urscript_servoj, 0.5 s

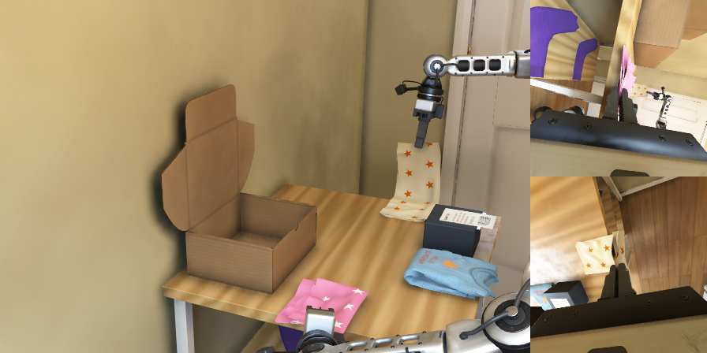R joints 53 103 -55 105 -75 79 15, 331 -479 153, 12 15 -98, -19 -97 -17, 3. L joints 37 48 -51 60 144 -70 -22, 491 230 8, 18 -95 -26, -5 -27 96, 4. Torso joints 358. Base. Camera 337 1217 652, 23 -91 -34, -97 -24 0
servoj([0.9253, 1.7895, -0.9541, 1.8402, -1.3043, 1.3873, 0.2694]) # right
rq_move(249) # right
servoj([0.6371, 0.8399, -0.8943, 1.0535, 2.5187, -1.2230, -0.3879]) # left
rq_move(245) # left
set_torso([0.358])
set_base([0.000, 0.000, 0.0000])

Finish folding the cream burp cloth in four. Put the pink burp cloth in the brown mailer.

servoj([0.8730, 1.6589, -0.8786, 2.0408, -1.6122, 1.5039, 0.5852]) # right
rq_move(255) # right
servoj([0.6375, 0.8396, -0.8947, 1.0524, 2.5178, -1.2233, -0.3880]) # left
rq_move(255) # left
set_base([0.000, 0.000, -0.0005])
